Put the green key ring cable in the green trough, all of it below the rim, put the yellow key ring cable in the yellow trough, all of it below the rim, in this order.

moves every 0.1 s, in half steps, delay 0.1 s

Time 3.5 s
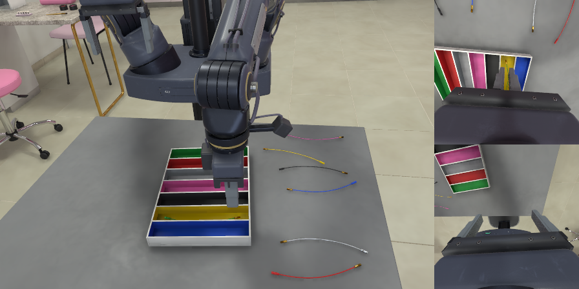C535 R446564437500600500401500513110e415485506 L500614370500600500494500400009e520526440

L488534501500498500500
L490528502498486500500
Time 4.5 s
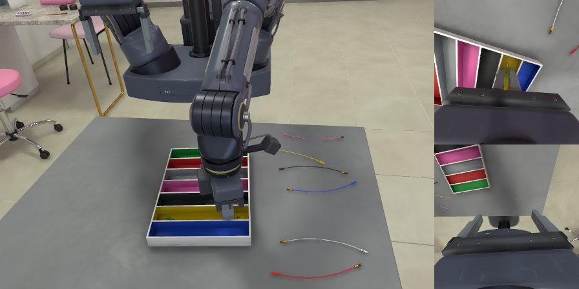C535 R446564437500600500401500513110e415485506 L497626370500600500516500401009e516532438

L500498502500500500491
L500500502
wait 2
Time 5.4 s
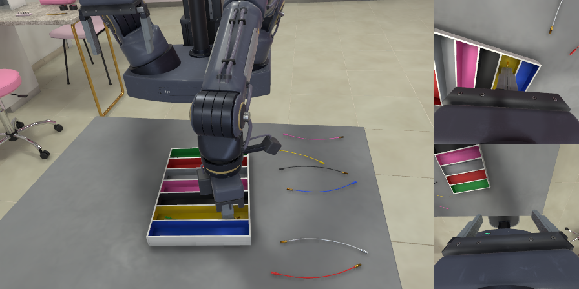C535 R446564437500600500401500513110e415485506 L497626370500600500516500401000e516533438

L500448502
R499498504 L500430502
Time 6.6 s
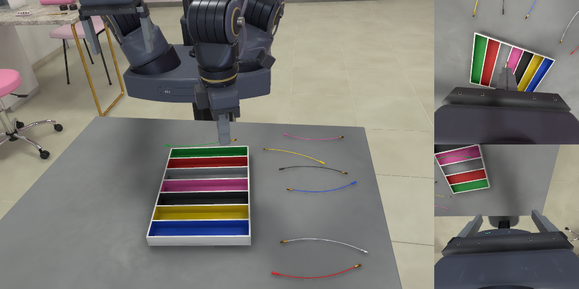C535 R446564437500600500401500513110e415485506 L498599398500600500517500401000e524500461

L503504583
L502502559
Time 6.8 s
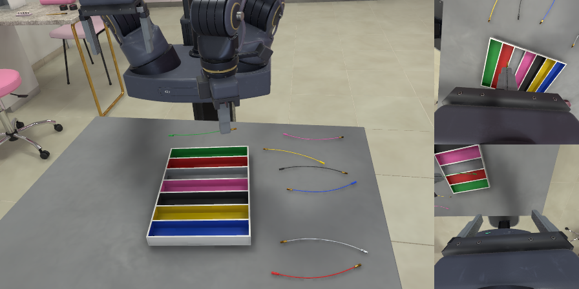C535 R446564437500600500401500513110e415485506 L498599409500600500517500401000e526496467

L500502537
hold
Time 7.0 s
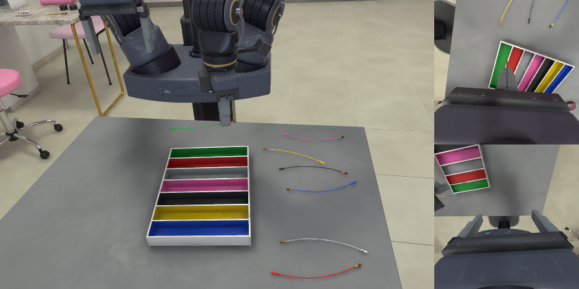C535 R446564437500600500401500513110e415485506 L498600416500600500517500401000e527493471

hold
L500498502
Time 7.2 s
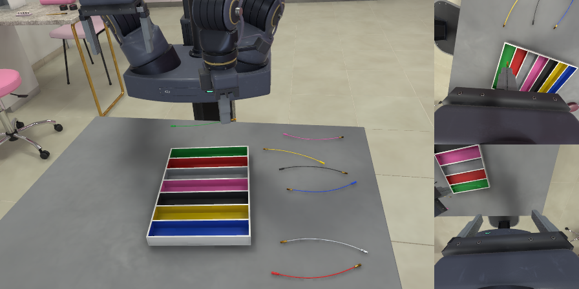C535 R446564437500600500401500513110e415485506 L498600418500600500517500401000e528493472

hold
hold
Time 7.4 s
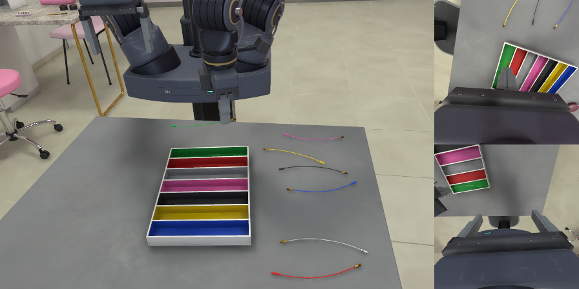C535 R446564437500600500401500513110e415485506 L498600417500600500517500401000e528493472

hold
L499516502500494500500
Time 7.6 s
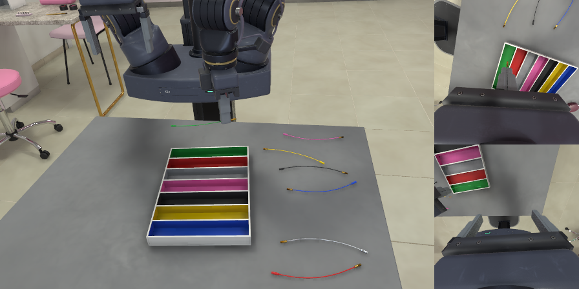C535 R446564437500600500401500513110e415485506 L498600418500600500517500401000e528493472

L499536502500488500500
L500550502500490500500
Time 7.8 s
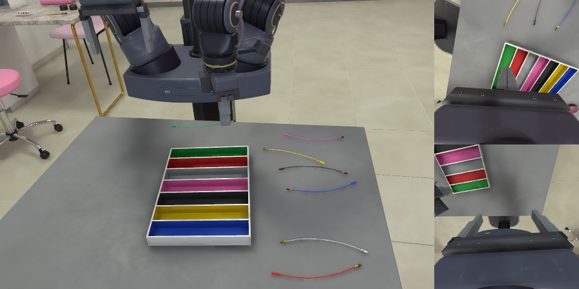C535 R446564437500600500401500513110e415485506 L498601418500600500518500402000e527493471

L505556503e490522467
L507560503e494524464
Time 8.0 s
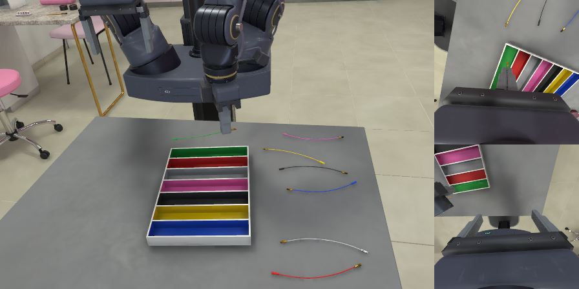C535 R446564437500600500401500513110e415485506 L498608418500600500523500403000e525495469

L506558501
L504552501
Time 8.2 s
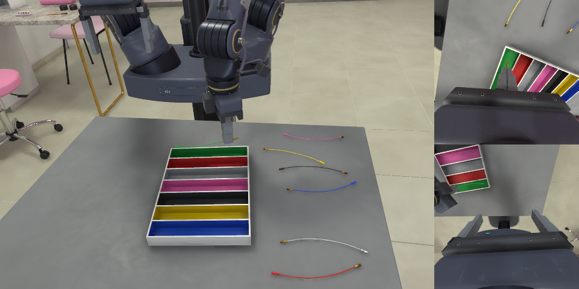C535 R446564437500600500401500513110e415485506 L499615418500600500523500403000e525497465

L502544501
L500532502
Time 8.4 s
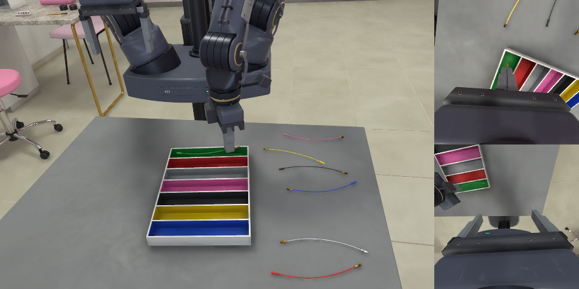C535 R446564437500600500401500513110e415485506 L499620418500600500523500403000e523500461

L500522502500500500510
L500512502500500500509
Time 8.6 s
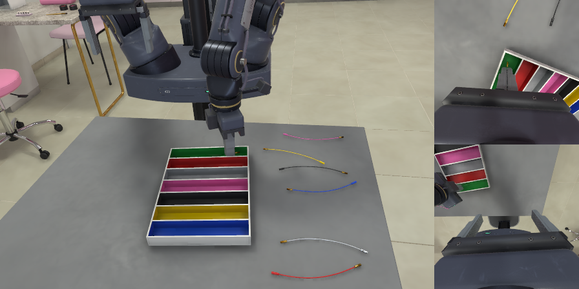C535 R446564437500600500401500513110e415485506 L499624418500600500523500403000e522502459

hold
hold
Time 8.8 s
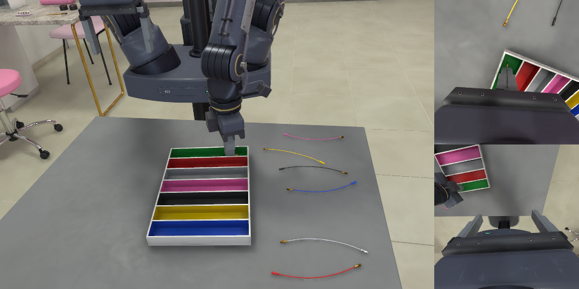C535 R446564437500600500401500513110e415485506 L499625418500600501522501403000e521503458

hold
hold
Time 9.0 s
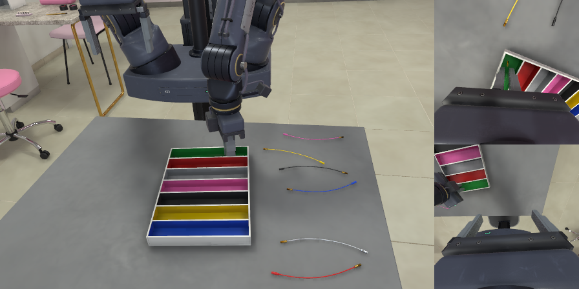C535 R446564437500600500401500513110e415485506 L499625418500600500523500403008e521503458

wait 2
L500480502
L500462502
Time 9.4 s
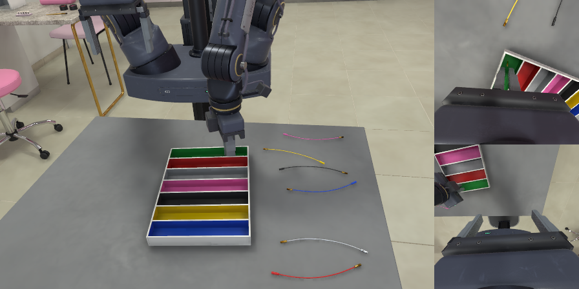C535 R446564437500600500401500513110e415485506 L499625418500600500523500403008e521503458

L500446502
L504442501500502500510
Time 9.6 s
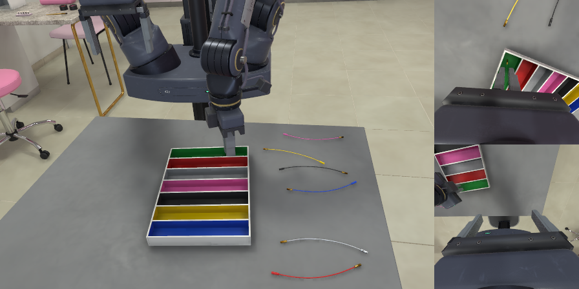C535 R446564437500600500401500513110e415485506 L499621418500600500523500403008e522501461

L528442498500516500500
L556448495500532500500
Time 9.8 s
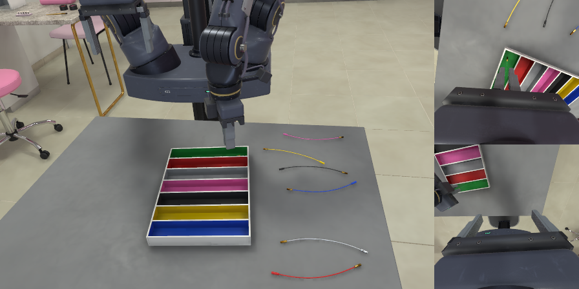C535 R446564437500600500401500513110e415485506 L500615418500600500522500402008e524498464

L580470491500546500500
L592492489500554500500
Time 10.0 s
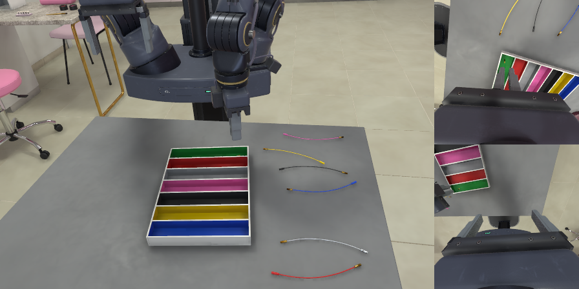C535 R446564437500600500401500513110e415485506 L505609417500600500511500401015e530495467

L598502487500556500500
L598502487500556500500
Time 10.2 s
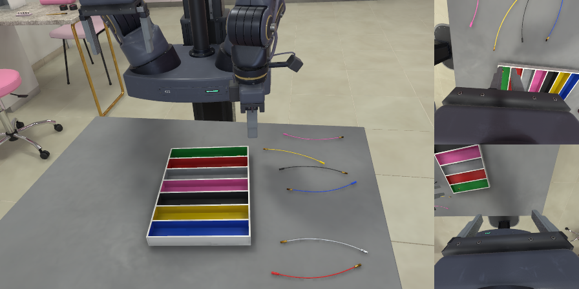C535 R446564437500600500401500513110e415485506 L513608416500600500496500400018e537495468

L596502490500556498500
L598504489500556498500
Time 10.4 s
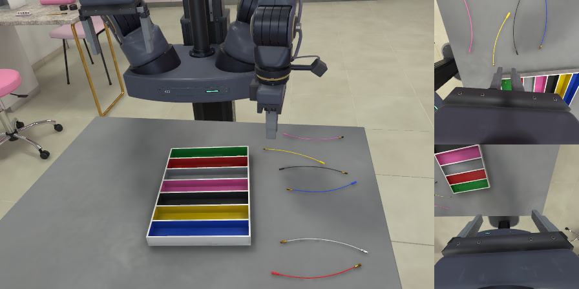C535 R446564437500600500401500513110e415485506 L526608414499600500471500404018e543496469

L590510489500550500500
L582520489500544500500
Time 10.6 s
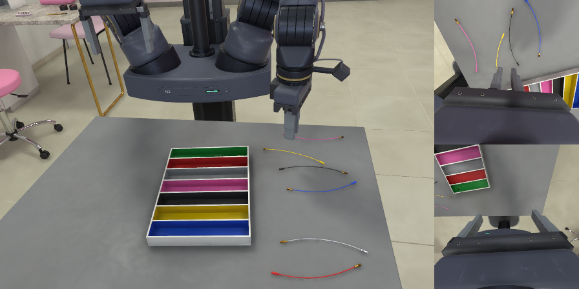C535 R446564437500600500401500513110e415485506 L534609413500600500456500410018e548497469

L560524492500532500500
L538520497500520498500
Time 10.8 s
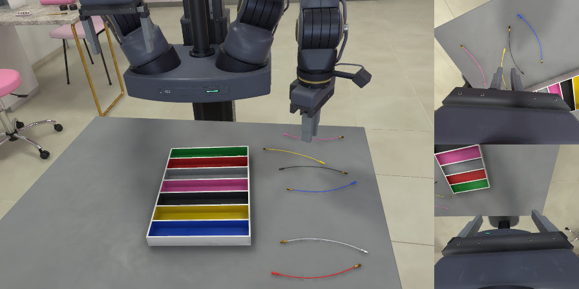C535 R446564437500600500401500513110e415485506 L545611411500600500438500422018e553499469

L516510498e513510495
L504502501500502500500
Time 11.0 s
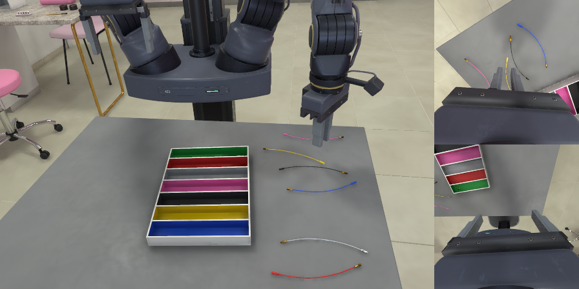C535 R446564437500600500401500513110e415485506 L550613411500600500432500427018e555501468

hold
hold
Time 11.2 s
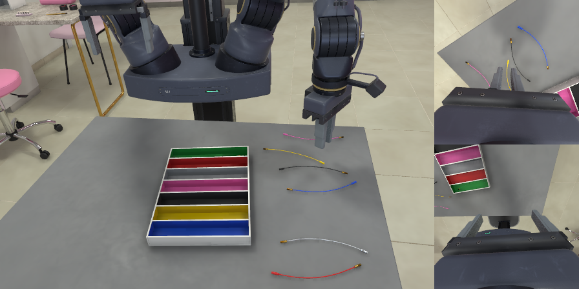C535 R446564437500600500401500513110e415485506 L551614410500600500431500428018e556502467

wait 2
L497500503
hold
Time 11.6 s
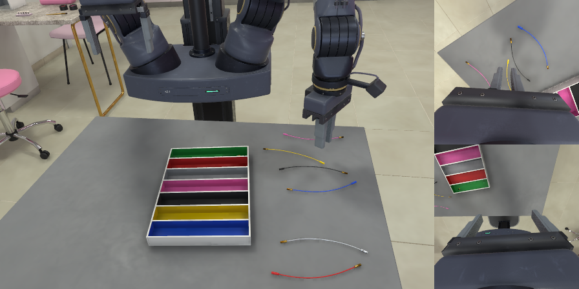C535 R446564437500600500401500513110e415485506 L551614410500600500431500428018e556502467

hold
hold
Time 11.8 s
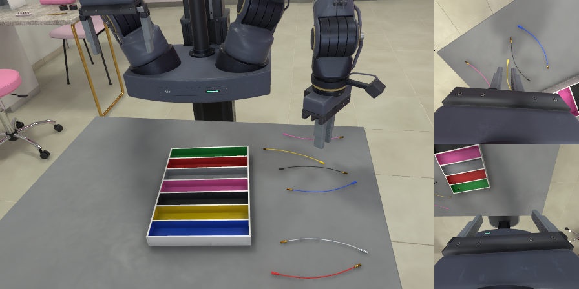C535 R446564437500600500401500513110e415485506 L550614411500600500431500428018e556502467

L493514506
L488530509
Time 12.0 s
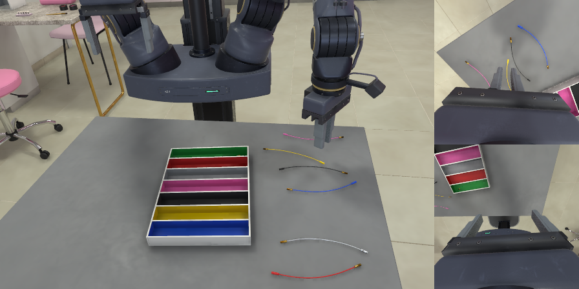C535 R446564437500600500401500513110e415485506 L550614411500600500431500428018e556502467

L488536509
L489532507
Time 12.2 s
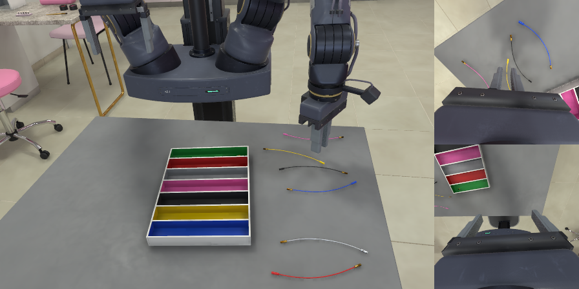C535 R446564437500600500401500513110e415485506 L549618412500600501431500428018e556503466

L491528506
L495522505
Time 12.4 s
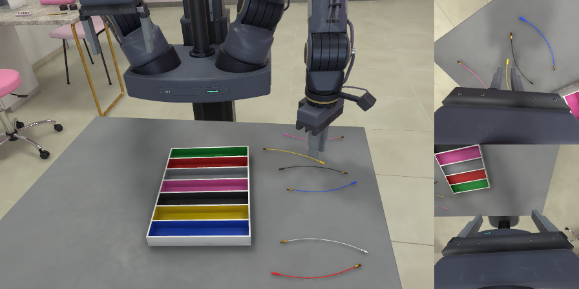C535 R446564437500600500401500513110e415485506 L548621412500600501431500428018e555504464

L499520504
L500516502
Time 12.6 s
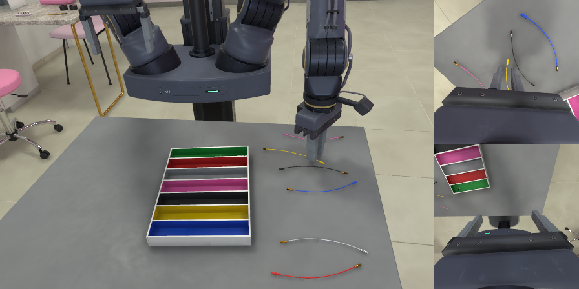C535 R446564437500600500401500513110e415485506 L547625412500600501431500428018e555505462

L498510500
hold
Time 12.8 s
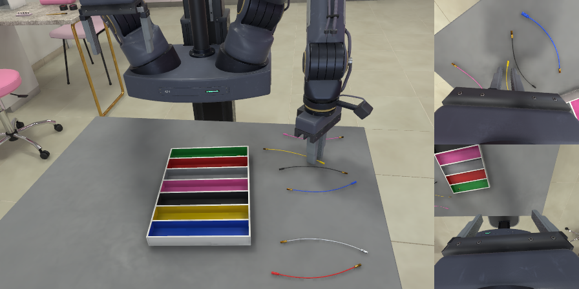C535 R446564437500600500401500513110e415485506 L547626412500600501431500428018e555506461

hold
hold
L498500500500500500482
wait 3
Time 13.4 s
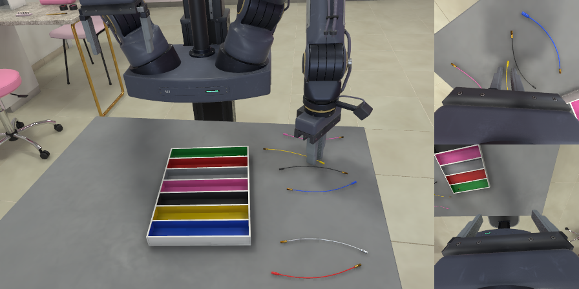C535 R446564437500600500401500513110e415485506 L547626412500600501431500428018e555507461

hold
hold
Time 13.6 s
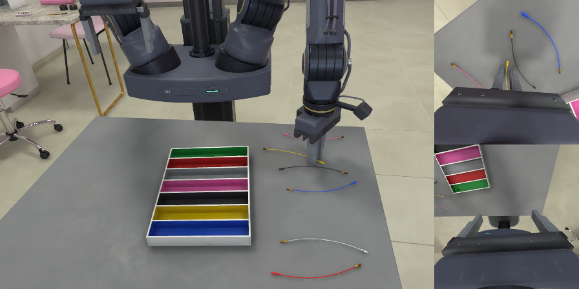C535 R446564437500600500401500513110e415485506 L547626412500600500431500428005e555507461

L503490503
L503472503
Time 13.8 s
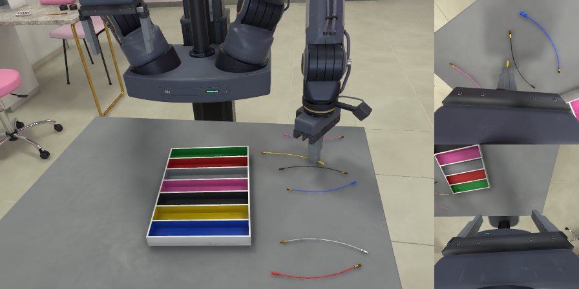C535 R446564437500600500401500513110e415485506 L547626412500600500431500428000e555507461

L499446502
L497424503
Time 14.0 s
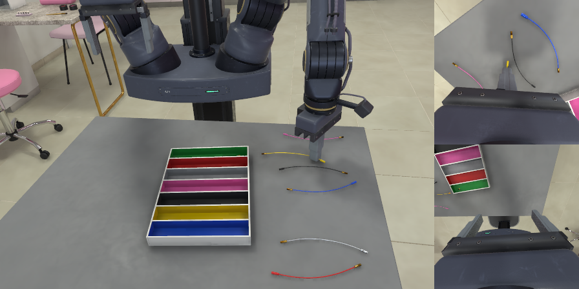C535 R446564437500600500401500513110e415485506 L548624412500600501431500427000e555505462

L493410497
L483400488500496500500
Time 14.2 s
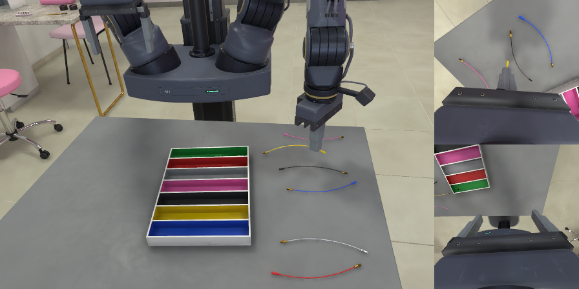C535 R446564437500600500401500513110e415485506 L547619412500600500431500428000e555502467

L460416470500490500500
L437448449500484500500
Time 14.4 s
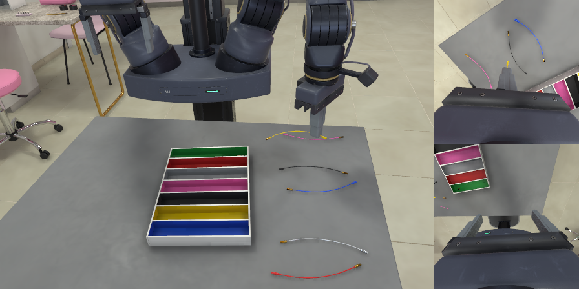C535 R446564437500600500401500513110e415485506 L546606411500600500432500427000e554498471

L419478437500480500500
L412492432500478500500
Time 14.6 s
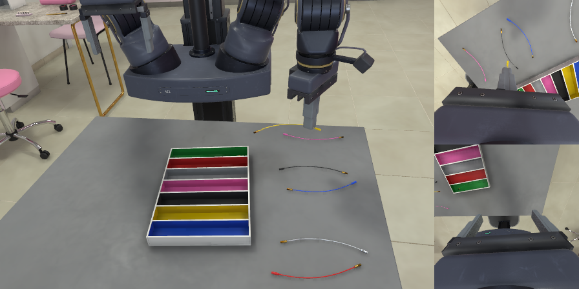C535 R446564437500600500401500513110e415485506 L540600406500600500436500423000e551498470

L413498434500478500500
L412500432500478500500
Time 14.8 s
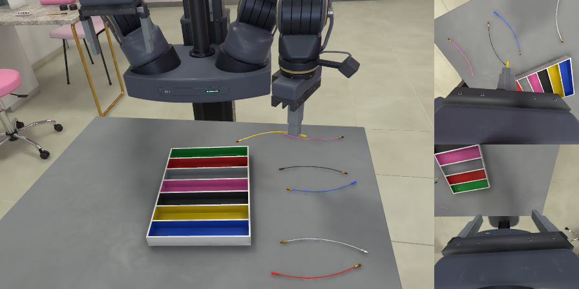C535 R446564437500600500401500513110e415485506 L530599398500600500443500418000e546500464

L415502434498480500500
L414502432498480500500
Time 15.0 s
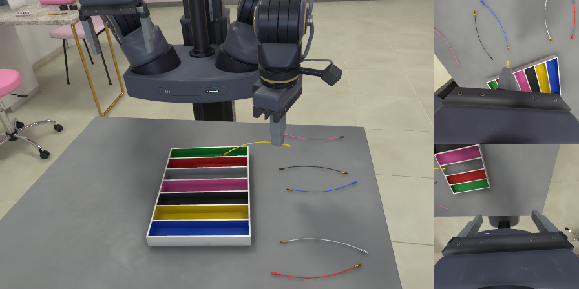C535 R446564437500600500401500513110e415485506 L521599391500600501450501414000e539504458

L414500432500478500500
L417500435500478500500
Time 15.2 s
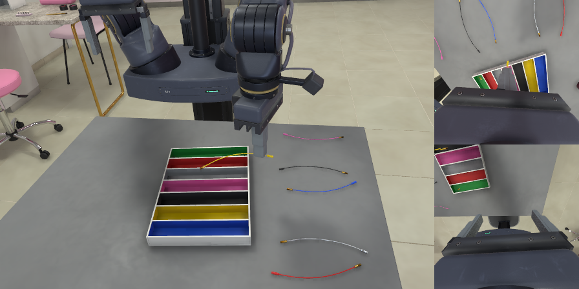C535 R446564437500600500401500513110e415485506 L514600386500600500454500411000e533509452

L428500445498482500500
L448500461498488500500
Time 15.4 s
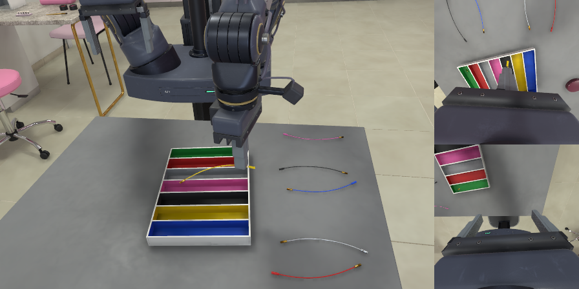C535 R446564437500600500401500513110e415485506 L505600378500600501462501407000e526516447

L470500478498494500500
L488500491
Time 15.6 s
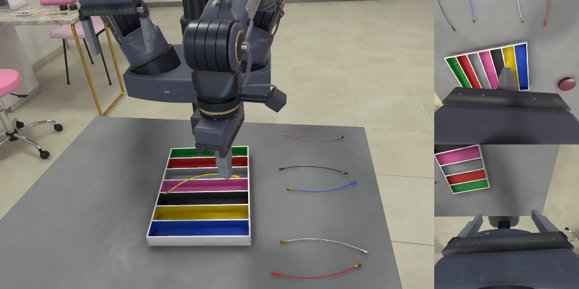C535 R446564437500600500401500513110e415485506 L497600372500600501469501405000e521521443

L498498499
hold
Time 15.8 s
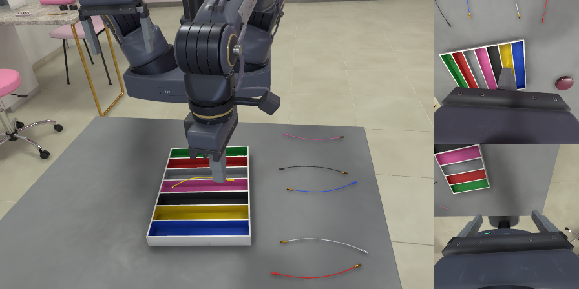C535 R446564437500600500401500513110e415485506 L495600370500600501470501405000e519522443

hold
hold
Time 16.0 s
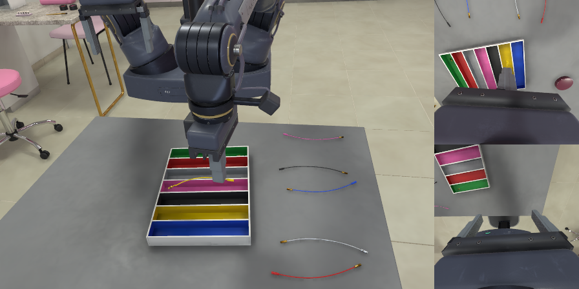C535 R446564437500600500401500513110e415485506 L495600370500600500469500405000e519522443

hold
L502498501
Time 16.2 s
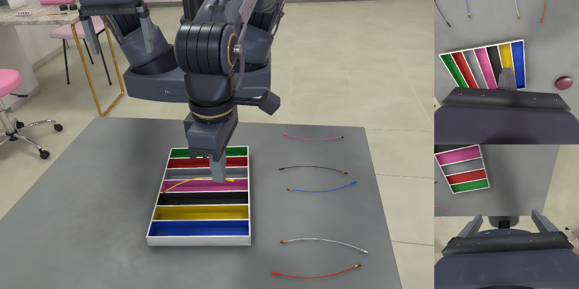C535 R446564437500600500401500513110e415485506 L495600370500600500469500405000e519522443

hold
hold
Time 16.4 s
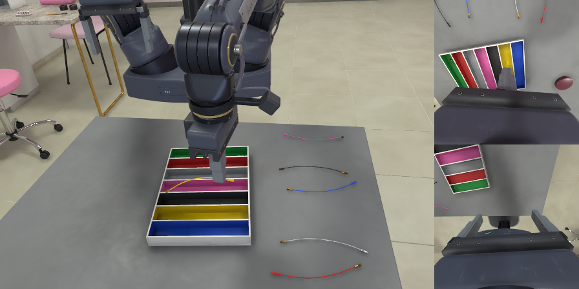C535 R446564437500600500401500513110e415485506 L495600370500600500469500405000e519522443

hold
hold
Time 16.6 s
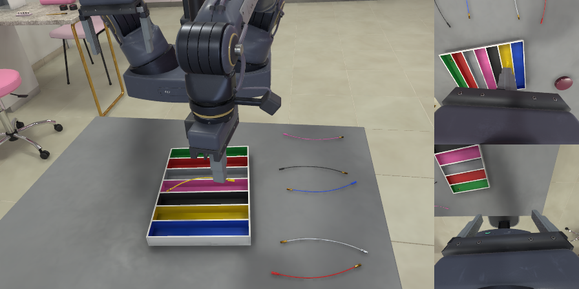C535 R446564437500600500401500513110e415485506 L495600370500600500469500405000e519522443

hold
L500500502500492500500
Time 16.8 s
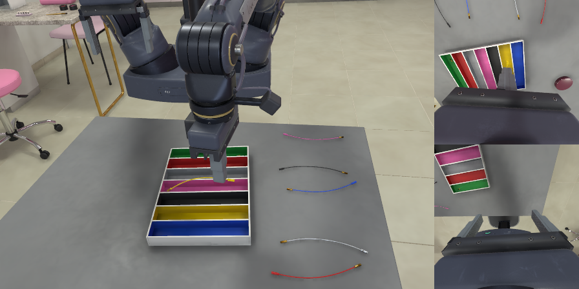C535 R446564437500600500401500513110e415485506 L495600370500600500469500405000e519522443

L500500502500482500500
L499500502500474500500
